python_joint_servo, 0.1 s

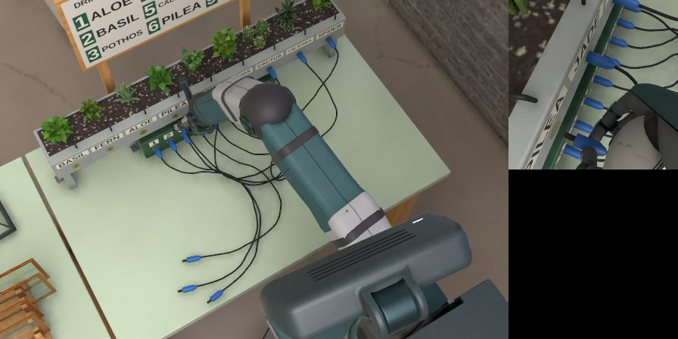R joints -9 64 85 14 117, 679 117 117, 40 60 -69, -6 -73 -68, 2, tips 18 34 106, 18 57 108, 7 46 62. Torso joints 781. Base. Camera -135 363 1684, 36 -20 -91, -50 -87 -1
arm.servo_j([-0.150, 1.118, 1.486, 0.245, 2.036])
arm.gripper.move(0.002)
arm.move_thumb(0.018, 0.034, 0.106)
arm.move_index(0.018, 0.057, 0.108)
arm.move_middle(0.007, 0.046, 0.062)
torso.move(0.781)
base.move(0.000, 0.000, 0.000)

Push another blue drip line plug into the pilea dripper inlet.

arm.servo_j([-0.149, 1.138, 1.424, 0.319, 2.058])
arm.gripper.move(0.000)
arm.move_thumb(0.019, 0.041, 0.103)
arm.move_index(0.020, 0.049, 0.103)
